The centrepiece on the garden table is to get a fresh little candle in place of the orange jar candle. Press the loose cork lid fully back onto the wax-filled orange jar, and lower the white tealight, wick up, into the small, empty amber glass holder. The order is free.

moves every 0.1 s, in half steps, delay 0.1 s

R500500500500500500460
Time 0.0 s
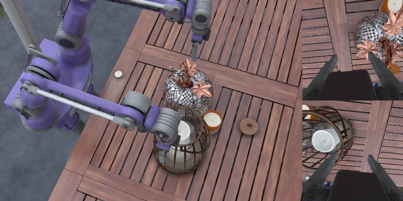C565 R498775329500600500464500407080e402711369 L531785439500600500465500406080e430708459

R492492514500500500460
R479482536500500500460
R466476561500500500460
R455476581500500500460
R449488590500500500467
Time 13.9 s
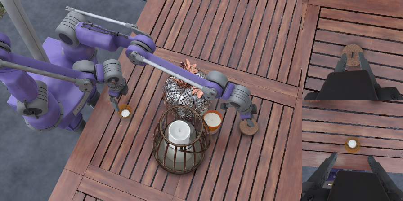C565 R449812395500600500464500407080e371691380 L591831377540591496490500401030e473762427

L499522501
L500544503
L500550503
L500544503
L499528501
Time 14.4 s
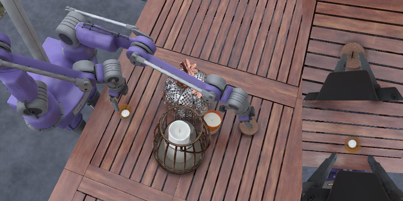C565 R449812395500600500464500407080e371691380 L590841378540591496489500401030e474766427

L500516500
hold
L500502500
hold
L500500500500500500470
hold
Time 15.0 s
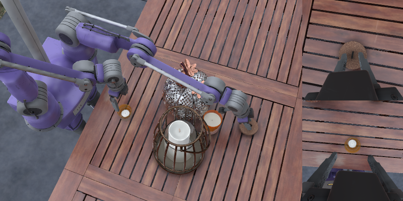C565 R449812395500600500464500407080e371691380 L590843378540591496489500401030e474768427

hold
hold
hold
hold
L500486500
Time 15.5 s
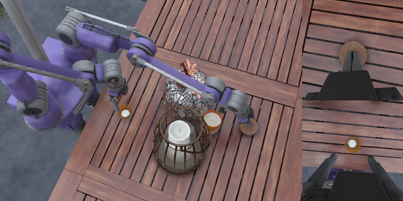C565 R449812395500600500464500407080e371691380 L590843378540591496489500401003e474768427

L500460500
L500444500
L500444500
L500460500
L500482500
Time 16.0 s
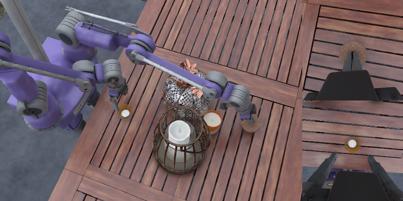C565 R449812395500600500464500407080e371691380 L590831378540592496489500401003e473762428

hold
hold
L500492500500508500500
L500486497500518500500
L497480497499528501500
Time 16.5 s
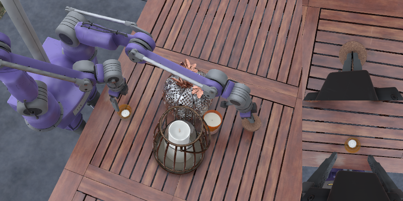C565 R449812395500600500464500407080e371691380 L590829377540591493483500401003e473759428

L496478496499534501500
L493478496500536500500
L489478495501536501500
L486480497501536501500
L484484499500536500500
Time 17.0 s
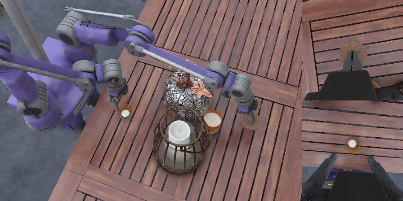C565 R449812395500600500464500407080e371691380 L588823376534592481451500413003e473752432

L483486497499536501500
L482486499499536501500
L480486498500536500500
L477486498500536500500
L479486499500536500500
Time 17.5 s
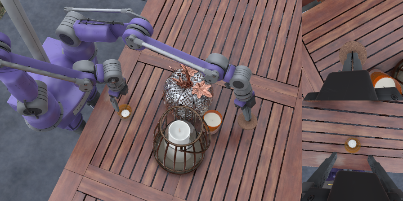C565 R449812395500600500464500407080e371691380 L582819375525592469422500437003e472746435

L477488500500536500500
L477488500500536500500
L477488500500536500500
L476488499499536501500
L475490500499536501500
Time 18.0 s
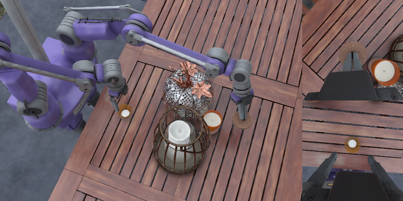C565 R449812395500600500464500407080e371691380 L576816375514592463407500464003e472743437

L476490502500536500500
L476490502500534500500
L475490500500534500500
L476492502500536500500
L476492502500536500500
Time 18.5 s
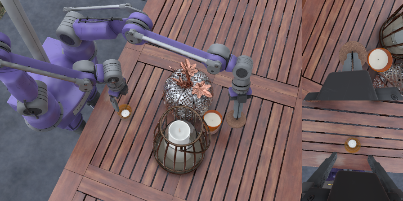C565 R449812395500600500464500407080e371691380 L569813376501592460400500497003e472743438

L476494502499536501500
L473494502499536501500
L473496502500536500500
L473496502500536500500
L475496503500536500500
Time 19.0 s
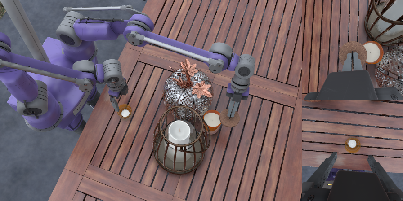C565 R449812395500600500464500407080e371691380 L562811376488592462405500531003e473746437

L473496505500536500500
L473496505500536500500
L473496505499536501500
L473496505499536501500
L473498505500536500500
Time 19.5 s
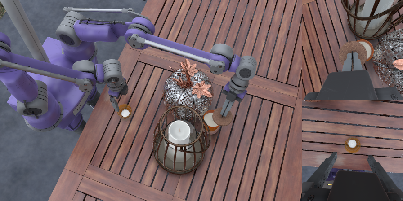C565 R449812395500600500464500407080e371691380 L554810378474591468423500564003e474749436

L473498505500536500500
L473496505501534501500
L476496505501532501500
L480498503500528500500
L486498503500520500500
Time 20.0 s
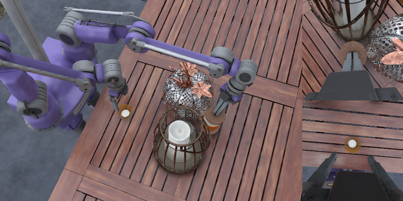C565 R449812395500600500464500407080e371691380 L548810379466591478445500584003e474752434

L492498503500510500500
hold
hold
hold
L501516501
